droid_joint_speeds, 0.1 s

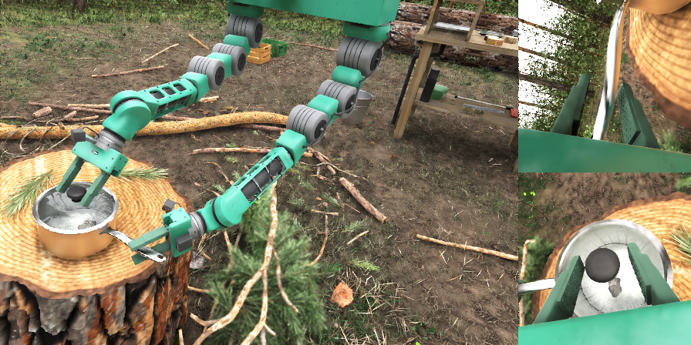R joints -13 60 14 22 152 55 -12, 853 -81 754, 77 0 -64, 17 -97 19, 60. L joints -6 39 23 12 145 -20 138, 840 95 674, 95 -30 -5, -7 -7 -100, 38. Torso joints 14. Camera 1130 590 1252, -71 -44 -55, -57 82 7

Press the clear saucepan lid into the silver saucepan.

[-0.04, -0.82, 0.79, 0.52, -0.12, 0.59, -0.27, 0.42, 0.03, -0.93, 1.20, -0.14, -0.40, 0.09, 0.36, 0.63, 0.001]
